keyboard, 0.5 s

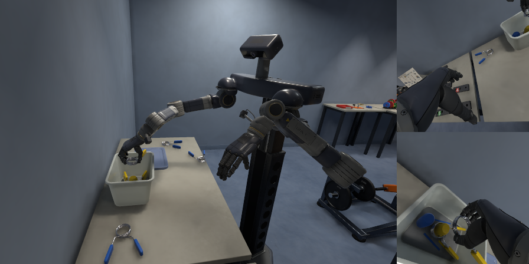R -293 499 895, -2 99 15, -99 0 -17, 49, tips 14 15 124, 21 78 125, 4 80 126, -13 75 122, -28 75 109. L 144 363 625, 0 100 0, 87 0 49, 96, tips 15 12 123, 21 -106 124, 4 -106 125, -13 -107 122, -28 -104 102. Base. Camera 685, 2 35 94, 100 -6 0

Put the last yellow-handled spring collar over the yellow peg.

R> d1 f78 s1 i1 x15 middle 1 -1 -1
